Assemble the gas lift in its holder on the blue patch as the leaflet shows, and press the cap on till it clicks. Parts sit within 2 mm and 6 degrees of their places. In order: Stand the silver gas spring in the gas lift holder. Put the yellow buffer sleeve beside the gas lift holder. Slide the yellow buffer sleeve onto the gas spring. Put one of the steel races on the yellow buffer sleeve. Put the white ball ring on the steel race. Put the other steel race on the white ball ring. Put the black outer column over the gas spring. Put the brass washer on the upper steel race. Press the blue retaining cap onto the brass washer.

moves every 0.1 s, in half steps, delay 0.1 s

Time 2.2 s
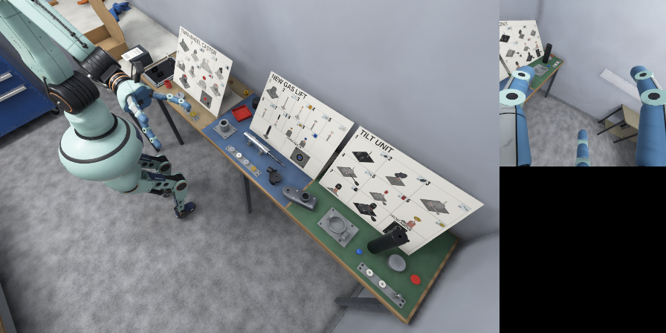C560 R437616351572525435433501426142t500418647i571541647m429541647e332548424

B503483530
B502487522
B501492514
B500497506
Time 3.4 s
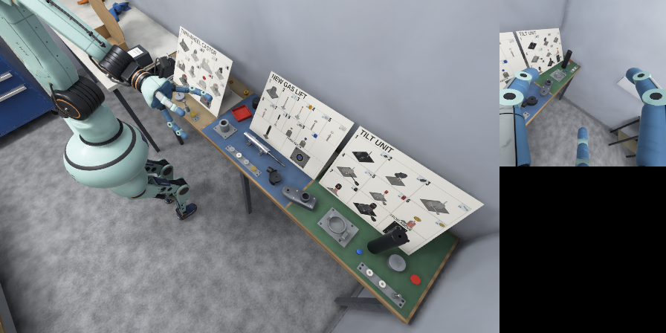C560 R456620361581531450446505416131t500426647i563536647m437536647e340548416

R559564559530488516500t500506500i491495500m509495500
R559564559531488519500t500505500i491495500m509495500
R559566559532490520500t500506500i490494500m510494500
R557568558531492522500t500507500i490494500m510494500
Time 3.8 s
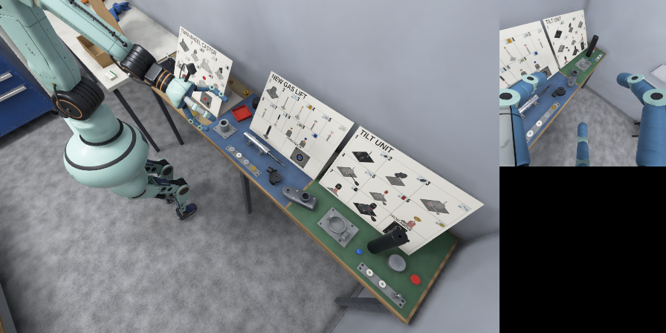C560 R468635374578552466451517414108t500436647i553530647m447530647e353548413

R556572557531492522500t500508500i490494500m510494500
R554574555530494524500t500508500i490494500m510494500
R552578551529496525500t500508500i490494500m510494500
R549580549529498525500t500508500i496498500m504498500
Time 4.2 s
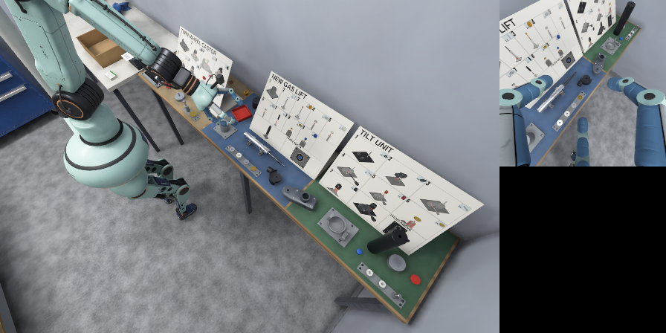C560 R480652387569570483452528417083t500445647i541523647m459523647e371552411

R545584547528502527500t500509500i495498500m505498500
R543586543525502527500t500512500
R537590538523502526500t500503500i493496499m507496499
R533592536525504527500t500513497i481489494m519489494
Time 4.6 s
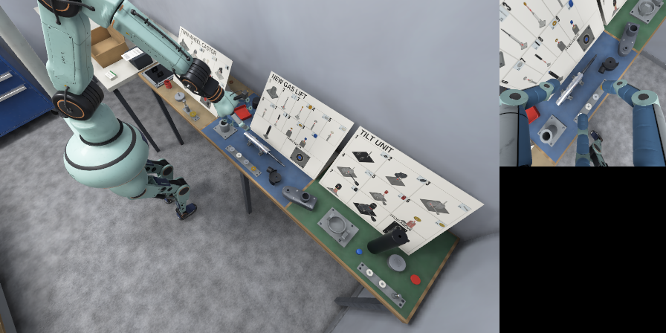C560 R490671397553585499445533424065t500457647i534520647m466520647e391561409

R530596531524506529500t500505499i495497499m505497499
R527594524520506527500t500501500i506503501m494503501
R519578518515504520500
R512554514511502513500t500498501
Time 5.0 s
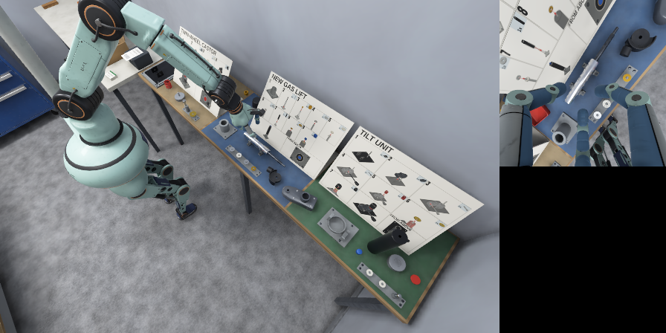C560 R496692405533593512434532432048t500464646i526515645m474515645e410576407

R505526506505502506500
R502510501503502502500
hold
R500500500
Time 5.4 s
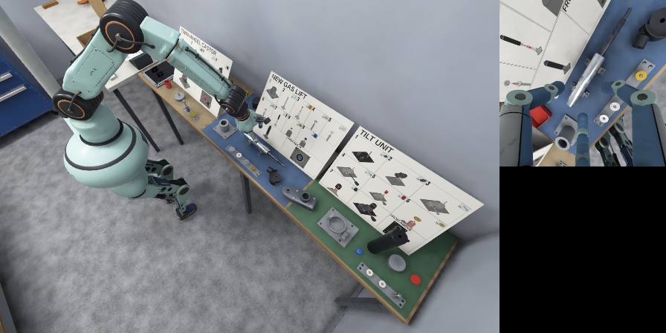C560 R497700406527595516431531435059t500462647i533519646m467519646e416583406

hold
hold
R502534504500500503500
R505566506500500507500
R510582507500500510500
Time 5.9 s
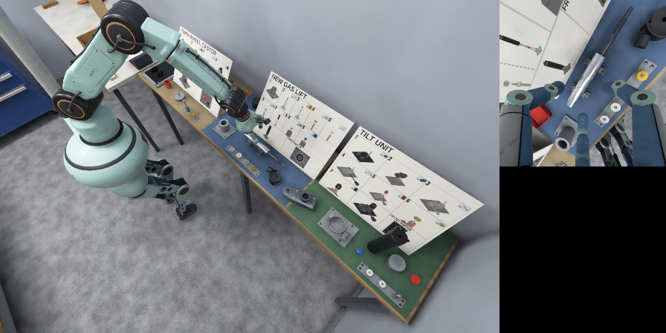C560 R497703407527595517431531435059t500462647i533519646m467519646e417585406

R510582507501500508500
R505566506
R502550504500500503500
R502540501
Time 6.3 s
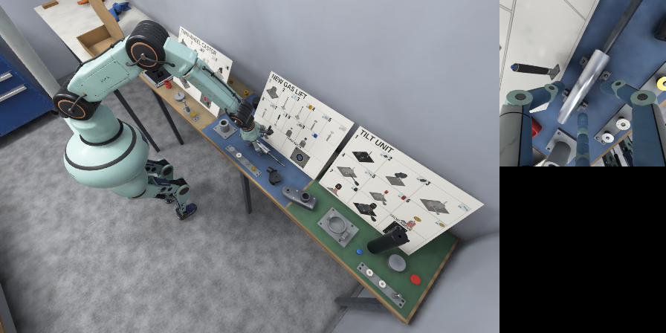C560 R499720408521596517429527435060t500462647i533519646m467519646e425598406

R500534500499500502500
R500520500
R500506500500500500500
hold
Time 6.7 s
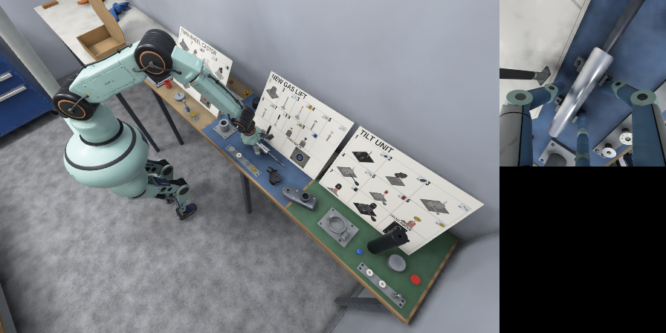C560 R499727408519597517429525435059t500462647i532519646m468519646e428603406

hold
Rt500506500i496498501m504498501
Rt500512500i490495501m509495501
Rt500512500i490494500m510494500
Rt500512500i489493500m510493500
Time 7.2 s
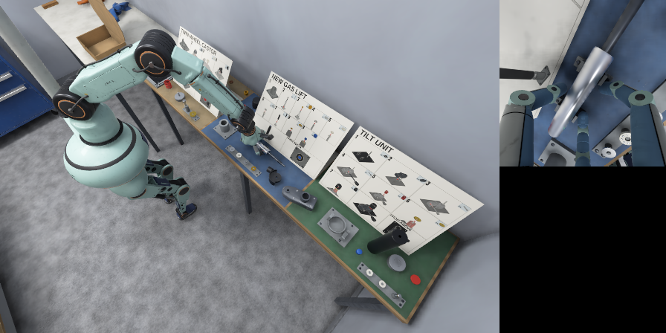C560 R499727408519597517429526435050t500468647i529517647m472517647e428603406

Rt500498500i489493500m510493500
Rt500505498i497498499m502498499
Rt500517493i486491491m513491492
Rt500530485i476485481m524485482
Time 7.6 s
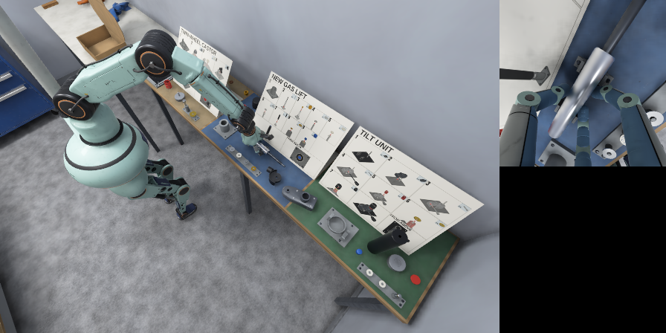C560 R499727408519597517429526435031t500471648i518511647m482511647e428603406

R500494500t500534481i472481477m528481477
R498472499500500497500i483482485m518482485
R496444502499500494500t500536480i487480488m513481488
R485432511495502487500t500534480i487479487m512480488
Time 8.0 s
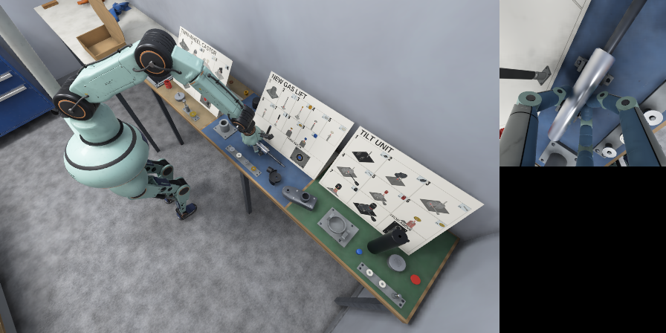C560 R499727409519597517429526435017t500474647i506510640m494510640e427601406

R468430524488504479500t500533482i488478487m512479488
R454434534481506474500
R448442539479504471500t500534481i489477487m511479488
R445448537478502469500
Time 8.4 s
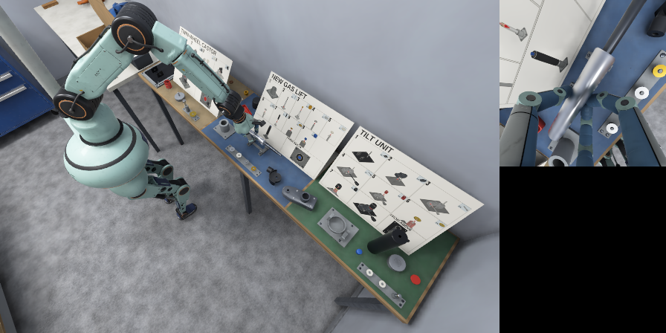C560 R493711413534594508431531434017t500474647i506510641m495510641e417585412

R447454533478500469500i490477487m509478488
R451460534478498469500
R455468532479496471500t500534480i492476488m508478489
R459474527478496472500
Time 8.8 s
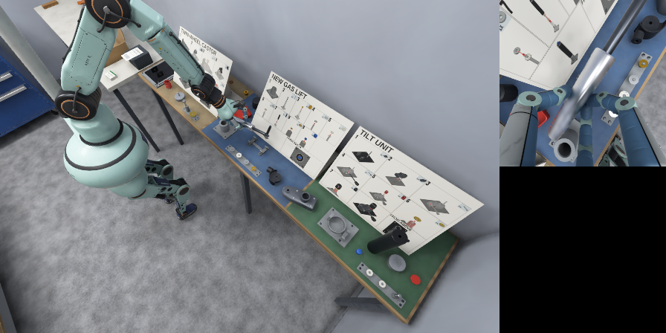C560 R483700420555583493439535429016t500474647i506510641m494510641e404573422

R464478526476494471500t500535480i493475489m507477490
R465484525474494472500
R469488522472494473500i495475489m506477490
R472492522472494473500t500534482i480483481m520483481
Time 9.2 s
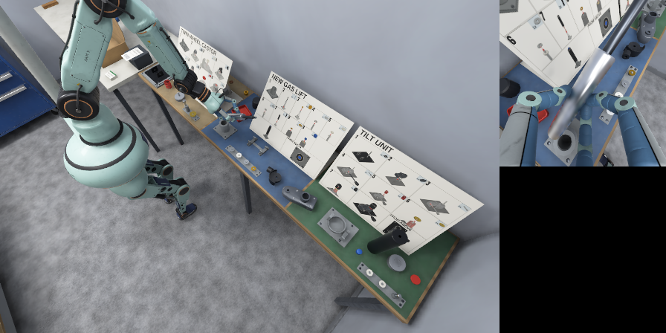C560 R475696425570569484448535422016t500474647i506509641m494509641e400572430

R473494520472492473500
R474496519471492475500
R476496517471492475500
R476496517473492476500
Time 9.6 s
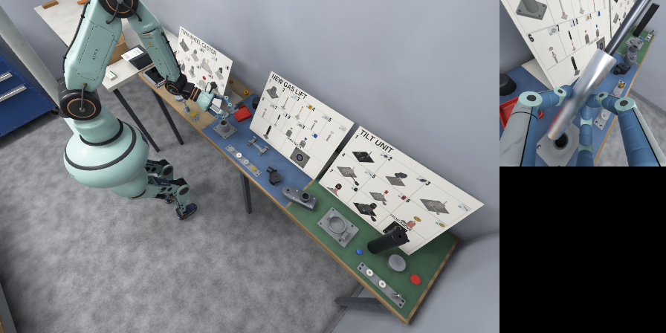C560 R469694430585547475460525412017t500475647i505511641m494510641e402578441

R476496517471492475500
R477496518472494473500
R478496517474494474500
R480496515474494474500
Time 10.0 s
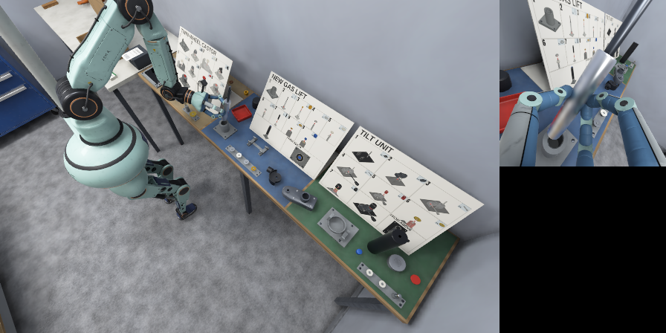C560 R464692434593524472469513406017t500475647i505511641m494510641e405590453

R482496512476494475500
R486498510482496480500
R491498506491496489500
R496498502496498495500
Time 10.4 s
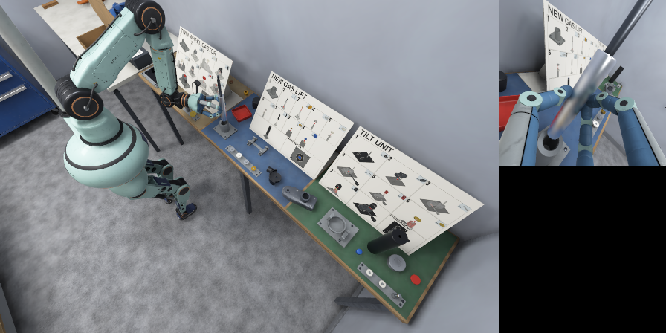C560 R460691436596505474474502404017t500475647i505511641m494510641e407603461

hold
R500498500
hold
hold
R496516499497500498500
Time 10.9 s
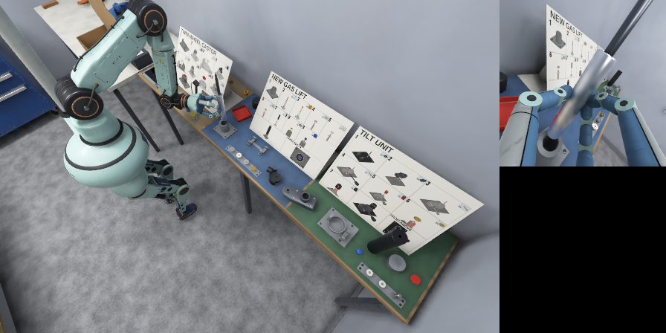C560 R459691437597501475475500403017t500475647i505511641m494510641e408605462

R490534500494500498500
R492536501496500499500
R497530500
R500532500
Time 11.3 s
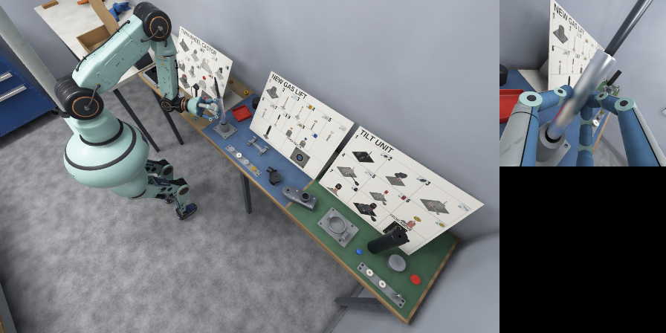C560 R458696437597499475475497403017t500475647i505511641m494510641e409612464

R500538500
R500544500
R500544500
R498528499
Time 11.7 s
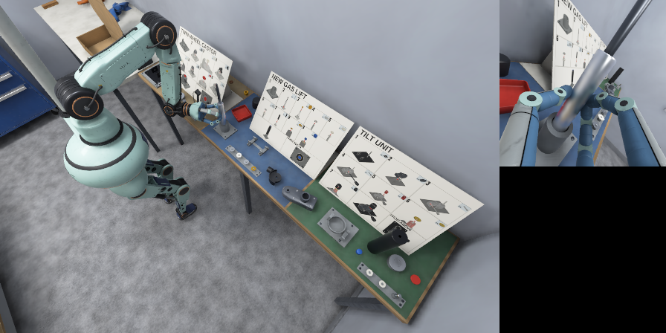C560 R458705437597499475475497403017t500475647i505511641m494510641e411621466

R500510500
hold
R500498500
hold
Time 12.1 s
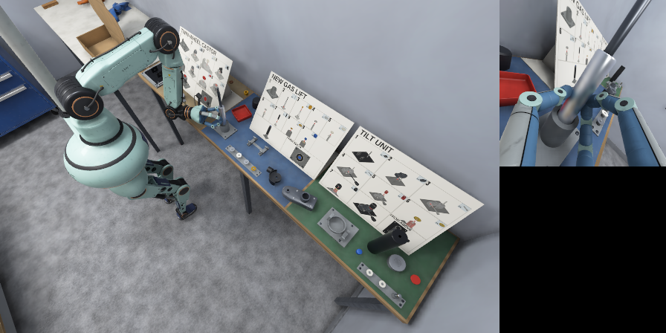C560 R458709437597499475475497403017t500475647i505511641m494510641e412625466

hold
Rt500518493i490490492m511490492
Rt500499500i499500500m501500500
Rt500498500i502501500m498501500
R500500500t500497499i503502500m497502500
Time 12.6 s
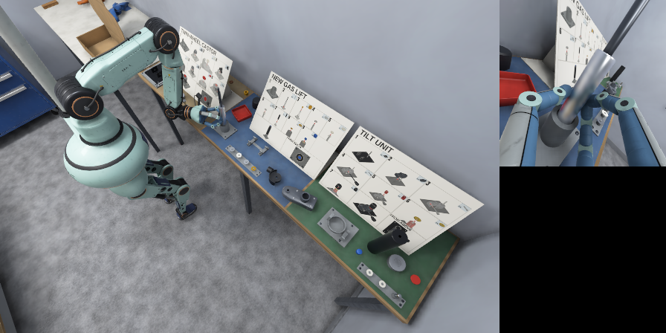C560 R458709437597499475475497403018t500473647i505511641m493511642e412625466

Rt500491499i513505502m488505502
Rt500491500i518507504m482506504
Rt500496500i518504504m483504504
Rt500502500i512501502m490501502
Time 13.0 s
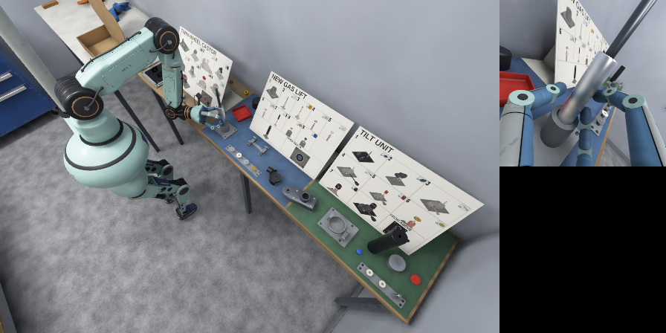C560 R458709437597499475475497403043t500464647i519517644m479516645e412625466

R485496504500502500500i506499501m495500501
R456488513500504497500
R442470523506504499500
R452450530513502506500
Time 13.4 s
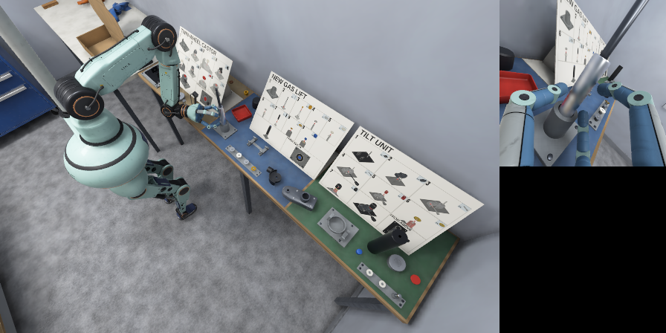C560 R452707439596498473473498404049t500467647i528517646m472517646e408625470

R475434531521498512500
R502424531528494515500
R518426530531492519500
R524432529532492520500
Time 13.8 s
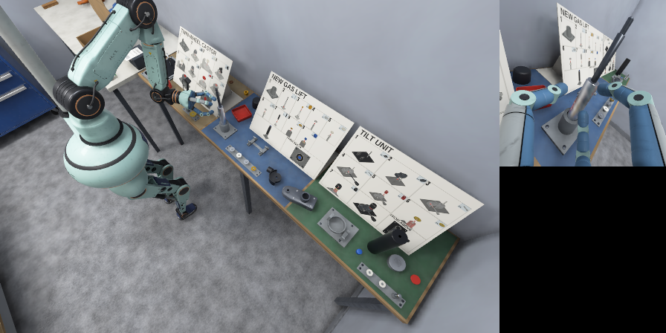C560 R448693446596512477475512404049t500467647i528517646m472517646e397603471

R526440528532490520500
R526446528531488519500
R526454528529488521500
R528458530527486524500
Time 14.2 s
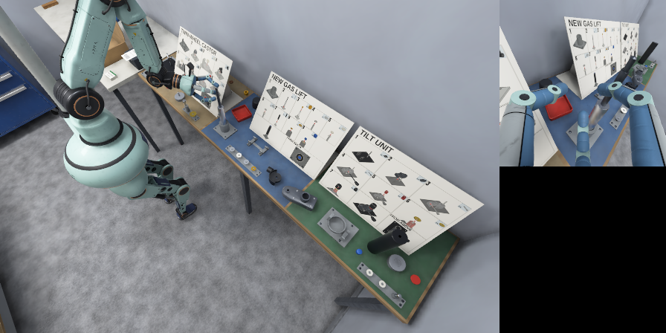C560 R454681453594531489479531407049t500467647i528517646m472517646e389577454

R531460529524482525500
R532462530521480525500
R534466531518478527500
R535466534514476529500
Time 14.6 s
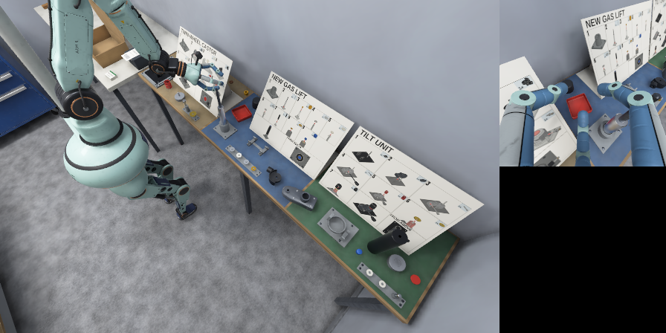C560 R460673460587549509484543411049t500467647i528517646m472517646e381562438

R537466534506474529500
R539466535500474527500
R537468534491474526500
R536470533485472524500
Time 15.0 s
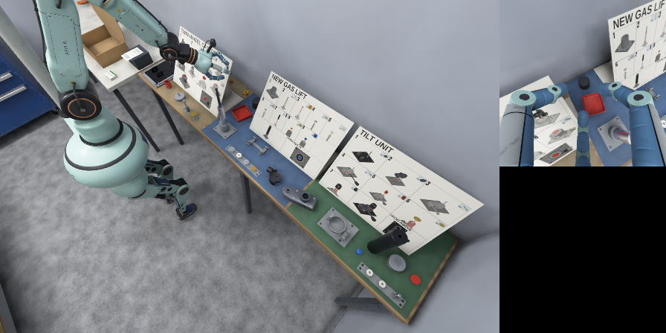C560 R468666468572565525492543410049t500467647i528517646m472517646e376557428

R533470533485472521500
R530472534483472520500
R532472535482472519500
R532474535480472518500
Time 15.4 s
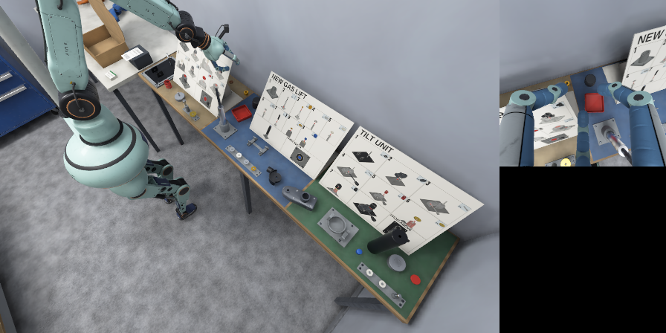C560 R474660474557577529504532406049t500467647i528517646m472517646e378557427

R527476531480474515500
R523478526479478512500
R518484520481484509500
R512490514487490505500
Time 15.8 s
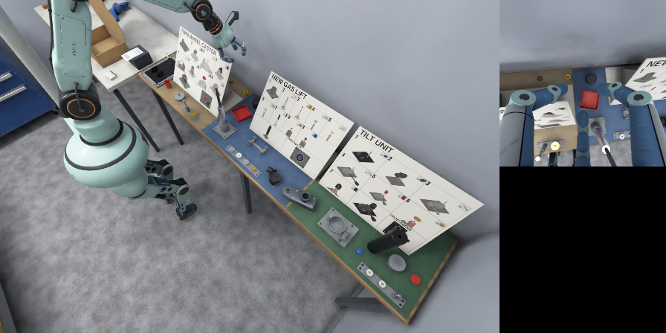C560 R481655481541588524521517404049t500467647i528517646m472517646e384561430

R509494509493494503500
R505496503497498500500
hold
hold
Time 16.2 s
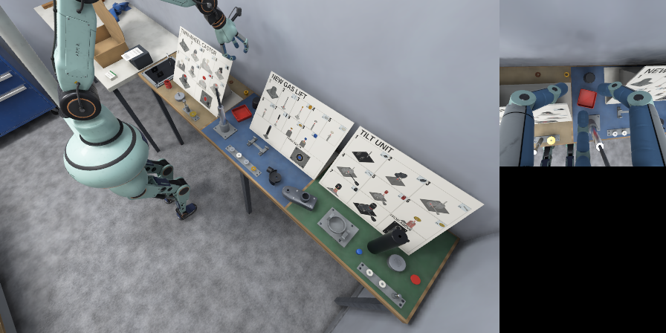C560 R482654483538590521524512404049t500467647i528517646m472517646e387563432

hold
R499500502
hold
R496500502 B500498500
R495500504 B500497500
R496500502 B500497500
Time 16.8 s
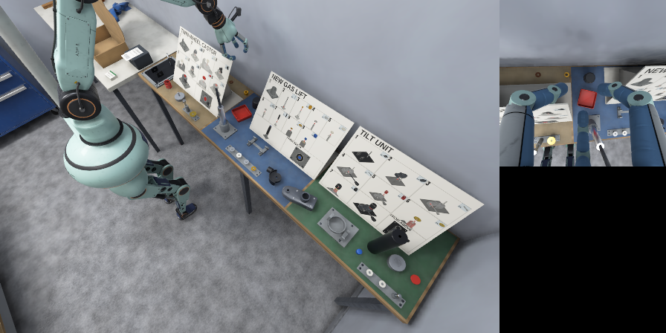C560 R482653483539590521524512404049t500467647i528517646m472517646e387563432

R495500504 B500496500
R491500509 B501496500
R493500507 B501495500
R493500510 B501494499
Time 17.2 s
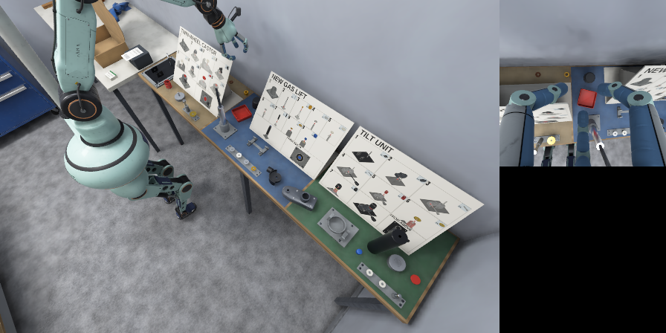C560 R482653483539590521524512404049t500467647i528517646m472517646e387563431

R491500509 B500493499
R490500507 B500493500
R487500511 B500493500
R488500514 B501492500
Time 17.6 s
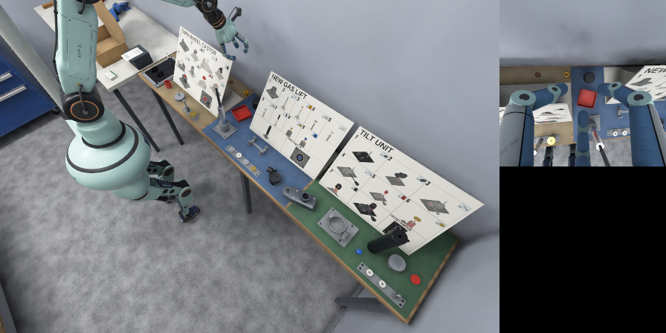C560 R482654483539590521524512404049t500467647i528517646m472517646e388563430

R485500514 B501491500
R486500512 B501490500
R485500514 B501490500
R482500514 B501489499
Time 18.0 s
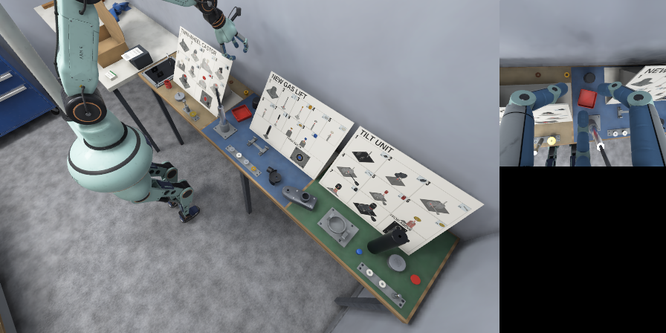C560 R482653483539590521524512404049t500467647i528517646m472517646e390562428

R484500516 B501489499
R484500516 B501488500
R481500516 B501488500
R480500518 B501487500
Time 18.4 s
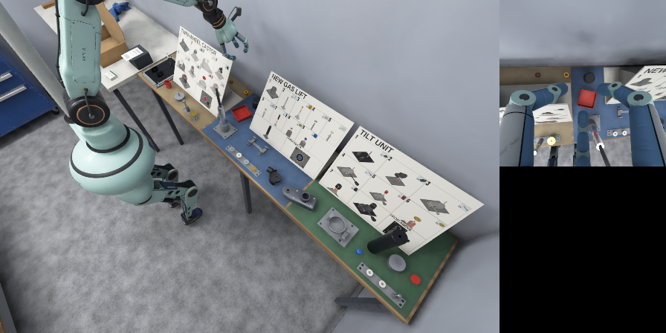C560 R482653483539590521524512404049t500467647i528517646m472517646e392561425

R480500518 B501487500
R480500518 B501487499
R478500521 B501486499
R478500521500498500500 B501485500
